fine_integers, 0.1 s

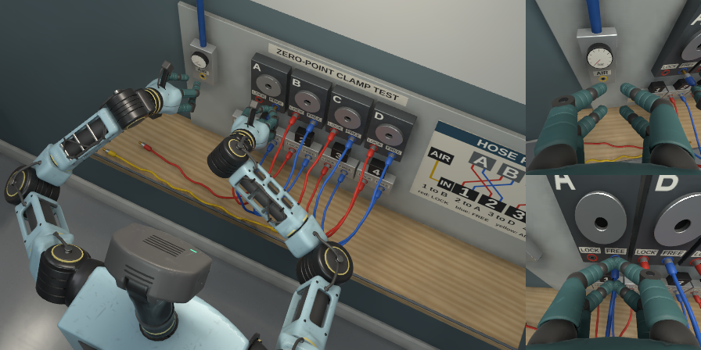R 625 69 295, 89 4 -45, 4 -100 1, 0, tips 19 -3 131, 19 6 133, -19 5 131, -19 -6 132. L 596 259 324, 84 -13 -53, -15 -99 0, 17, tips 19 17 131, 19 -16 131, -19 -17 131, -19 17 131. Base. Camera -239 -321 1559, 48 22 -85, 44 -90 2
62450,6938,29532,-26577,-631,-16416,0,1858,-275,13089,1857,575,13317,-1857,493,13136,-1857,-584,13167,59648,25940,32383,26759,-2053,14811,1683,1857,1661,13119,1857,-1642,13115,-1857,-1654,13135,-1857,1683,13089,0,0,0

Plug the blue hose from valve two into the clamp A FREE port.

63083,6980,29506,-26560,-654,-16425,29,1858,2967,10610,1857,-4207,8719,-1857,-3803,9041,-1857,3833,8986,59643,25947,32384,26758,-2056,14815,1700,1857,1678,13125,1857,-1648,13110,-1857,-1645,13139,-1857,1713,13098,1,-2,1
